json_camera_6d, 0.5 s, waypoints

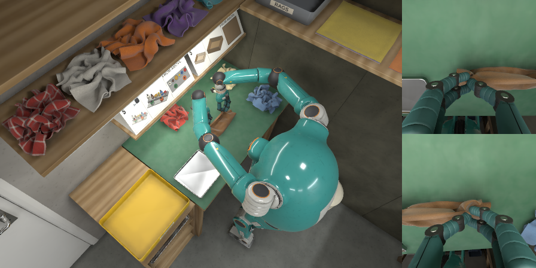R 139 -146 1669, 18 63 75, 65 -65 39, 0, tips 0 -4 143, 12 8 146, -12 3 144. L 32 -41 1603, 19 63 75, 66 -65 38, 0, tips 0 5 143, 12 -7 146, -12 -3 143. Base. Camera 1422, 1 -51 -86
{"right": {"position": [0.139, -0.146, 1.669], "rotation": [-0.734, -0.421, 0.533, 0.654, -0.649, 0.388], "gripper": 0.000, "thumb": [0.000, -0.004, 0.143], "index": [0.012, 0.008, 0.146], "middle": [-0.012, 0.003, 0.144]}, "left": {"position": [0.032, -0.041, 1.603], "rotation": [-0.731, -0.423, 0.536, 0.656, -0.652, 0.380], "gripper": 0.000, "thumb": [0.000, 0.005, 0.143], "index": [0.012, -0.007, 0.146], "middle": [-0.012, -0.003, 0.143]}, "base": [0.000, 0.000, 0.000]}

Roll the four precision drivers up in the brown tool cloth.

{"right": {"position": [0.138, -0.144, 1.671], "rotation": [-0.734, -0.420, 0.535, 0.654, -0.648, 0.389], "gripper": 0.000, "thumb": [0.000, 0.006, 0.138], "index": [0.012, -0.002, 0.142], "middle": [-0.012, -0.003, 0.142]}, "left": {"position": [0.030, -0.040, 1.605], "rotation": [-0.731, -0.423, 0.536, 0.656, -0.652, 0.380], "gripper": 0.000, "thumb": [0.000, -0.003, 0.138], "index": [0.012, 0.002, 0.142], "middle": [-0.012, 0.001, 0.141]}, "base": [0.000, 0.000, 0.000]}
